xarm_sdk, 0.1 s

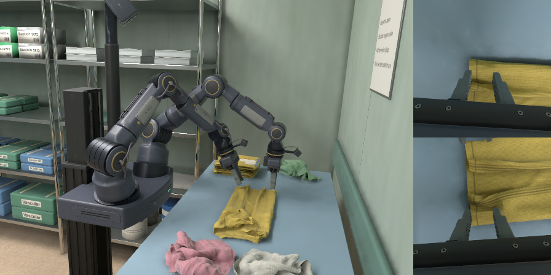R 446 193 889, 45 0 -89, 0 -100 0, 35. L 587 193 890, 0 0 -100, -1 -100 0, 35. Base. Camera 664 -1173 1409, -25 94 -24, 96 27 3
right.set_servo_cartesian([446.3, 193.3, 889.0, 179.9, -26.7, -0.1])
right.set_gripper_position(274)
left.set_servo_cartesian([587.0, 193.0, 890.2, -179.9, 0.2, -0.6])
left.set_gripper_position(269)
base.move(0.0, 0.0, 0.0)

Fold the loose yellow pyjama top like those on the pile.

right.set_servo_cartesian([446.1, 191.9, 883.3, 179.8, -26.6, -0.5])
right.set_gripper_position(305)
left.set_servo_cartesian([585.5, 191.5, 884.3, -179.9, 0.2, -0.6])
left.set_gripper_position(299)
base.move(-0.2, 0.0, 0.0)
